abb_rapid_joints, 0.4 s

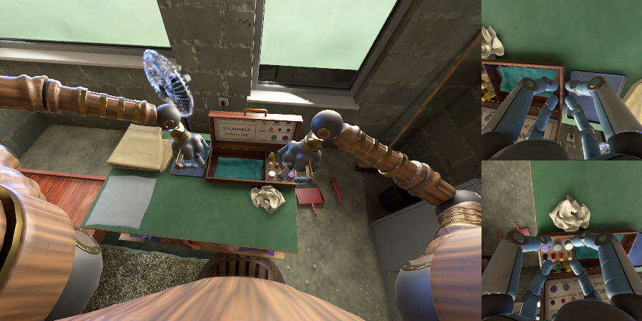R joints 64 60 -96 133 66 -98 23, 483 -170 1039, 0 15 -99, 71 70 10, 61, tips 0 -40 179, 40 0 179, 0 41 179, -41 0 179. L joints 55 97 -122 122 83 -49 20, 536 222 988, 0 -19 -98, -71 69 -13, 29, tips 0 24 179, 24 0 179, 0 -24 179, -24 0 179. Torso joints 478. Camera 104 3 1708, 53 4 -85, 7 -100 0
T_ROB_R: MoveAbsJ [63.7,59.8,-96.3,132.6,66.5,-97.7,22.7], vmax, fine, tool0;
T_ROB_R: g_MoveTo 61.4;
T_ROB_R: Set_thumb [0.0,-40.5,178.7];
T_ROB_R: Set_index [40.4,-0.1,178.6];
T_ROB_R: Set_middle [0.3,40.6,178.5];
T_ROB_R: Set_ring [-40.5,-0.4,178.8];
T_ROB_L: MoveAbsJ [54.9,96.6,-122.3,121.8,82.9,-49.3,20.4], vmax, fine, tool0;
T_ROB_L: g_MoveTo 28.7;
T_ROB_L: Set_thumb [0.0,24.4,178.9];
T_ROB_L: Set_index [23.9,0.4,178.7];
T_ROB_L: Set_middle [0.3,-23.9,178.9];
T_ROB_L: Set_ring [-24.0,0.1,179.2];
Set_torso [477.8];

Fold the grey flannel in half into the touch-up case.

T_ROB_R: MoveAbsJ [56.5,57.4,-95.7,132.7,64.7,-98.1,29.3], vmax, fine, tool0;
T_ROB_R: g_MoveTo 63.4;
T_ROB_R: Set_thumb [0.0,-41.7,178.7];
T_ROB_R: Set_index [40.8,0.0,178.6];
T_ROB_R: Set_middle [0.3,41.3,178.5];
T_ROB_R: Set_ring [-41.6,-0.4,178.8];
T_ROB_L: MoveAbsJ [60.8,98.0,-123.9,123.3,83.9,-47.0,14.6], vmax, fine, tool0;
T_ROB_L: g_MoveTo 34.9;
T_ROB_L: Set_thumb [0.0,27.5,178.9];
T_ROB_L: Set_index [26.6,0.4,178.7];
T_ROB_L: Set_middle [0.3,-27.7,178.9];
T_ROB_L: Set_ring [-27.8,0.1,179.2];
